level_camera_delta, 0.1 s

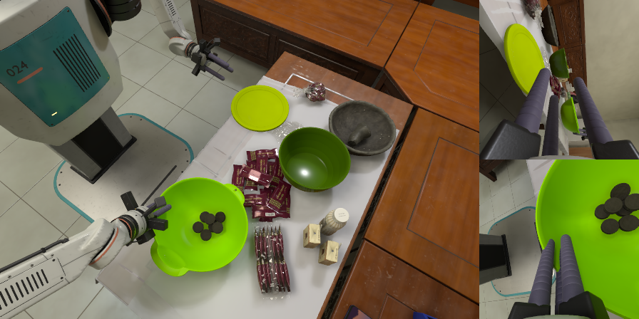R -231 753 242, 27 77 57, 96 -18 -20, 14. L -55 739 783, 79 5 -61, 4 -100 -3, 47. Camera 847, -1 88 47, 100 1 0

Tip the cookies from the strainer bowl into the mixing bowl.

R501468500500500499486 L500497500499500499500
